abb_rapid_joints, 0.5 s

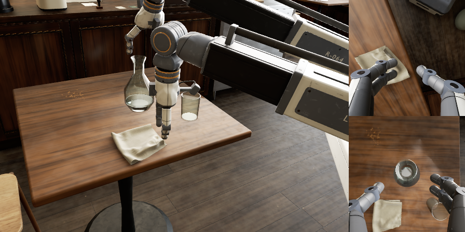R joints -1 108 248 -16 -90 128, 761 -220 986, 31 -27 -91, -64 -77 1, 83, tips 0 -51 145, 12 50 147, -12 50 146. L joints -12 100 145 3 -97 -55, 606 35 858, 5 -6 -100, -37 93 -8, 34, tips 0 26 145, 12 -25 147, -12 -25 147. Torso joints 491. Camera 420 653 1269, 22 -84 -50, -96 -27 4
T_ROB_R: MoveAbsJ [-1.3,108.3,248.4,-15.8,-90.1,128.4], vmax, fine, tool0;
T_ROB_R: g_MoveTo 83.4;
T_ROB_R: Set_thumb [0.0,-50.8,145.2];
T_ROB_R: Set_index [11.5,49.6,146.7];
T_ROB_R: Set_middle [-11.5,49.8,146.4];
T_ROB_L: MoveAbsJ [-12.4,100.4,144.5,2.9,-96.7,-55.4], vmax, fine, tool0;
T_ROB_L: g_MoveTo 34.3;
T_ROB_L: Set_thumb [0.0,26.3,145.4];
T_ROB_L: Set_index [11.5,-25.0,147.1];
T_ROB_L: Set_middle [-11.5,-25.2,146.8];
Set_torso [490.5];

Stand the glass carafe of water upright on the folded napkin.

T_ROB_R: MoveAbsJ [-0.7,108.4,242.9,-14.2,-89.0,124.9], vmax, fine, tool0;
T_ROB_R: g_MoveTo 84.3;
T_ROB_R: Set_thumb [0.0,-51.3,145.2];
T_ROB_R: Set_index [11.5,50.9,146.5];
T_ROB_R: Set_middle [-11.5,50.4,146.3];
T_ROB_L: MoveAbsJ [-2.9,108.4,114.9,4.1,-105.3,-55.6], vmax, fine, tool0;
T_ROB_L: g_MoveTo 34.8;
T_ROB_L: Set_thumb [0.0,27.2,145.4];
T_ROB_L: Set_index [11.5,-25.1,147.1];
T_ROB_L: Set_middle [-11.5,-25.7,147.0];
